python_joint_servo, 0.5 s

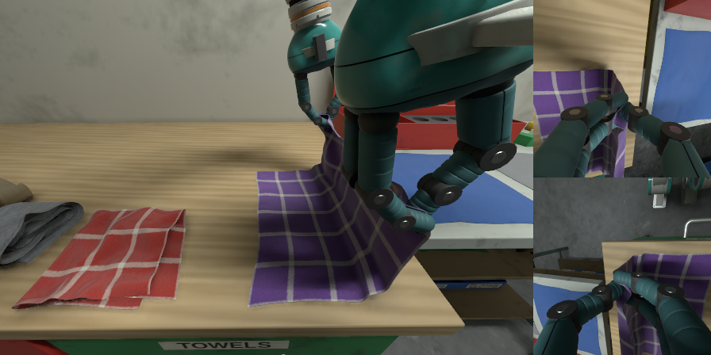R joints 108 44 -93 125 98 -87 9, 312 -115 951, -1 -31 -95, -1 95 -31, 0, tips 0 -6 143, 12 -1 144, -12 3 146. L joints 100 13 -76 43 -77 74 -42, 563 -113 950, 0 -30 -95, 1 -95 30, 0, tips 0 4 145, 12 -2 147, -12 -1 147. Torso joints 479. Base. Head 0 33. Camera 197 0 1054, 84 0 -54, 0 -100 0
right.servo_j([1.887, 0.775, -1.621, 2.174, 1.716, -1.524, 0.152])
right.gripper.move(0.000)
right.move_thumb(0.000, -0.006, 0.143)
right.move_index(0.012, -0.001, 0.144)
right.move_middle(-0.012, 0.003, 0.146)
left.servo_j([1.739, 0.221, -1.326, 0.743, -1.341, 1.287, -0.732])
left.gripper.move(0.000)
left.move_thumb(0.000, 0.004, 0.145)
left.move_index(0.012, -0.002, 0.147)
left.move_middle(-0.012, -0.001, 0.147)
torso.move(0.479)
base.move(0.000, 0.000, 0.000)
head.move(0.000, 0.576)

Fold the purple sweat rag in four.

right.servo_j([1.846, 0.674, -1.677, 2.120, 1.656, -1.534, 0.198])
right.move_thumb(0.000, 0.007, 0.135)
right.move_index(0.012, -0.011, 0.139)
right.move_middle(-0.012, -0.012, 0.138)
left.servo_j([1.659, 0.262, -1.323, 0.811, -1.353, 1.199, -0.746])
left.move_thumb(0.000, -0.017, 0.134)
left.move_index(0.012, 0.016, 0.138)
left.move_middle(-0.012, 0.016, 0.137)
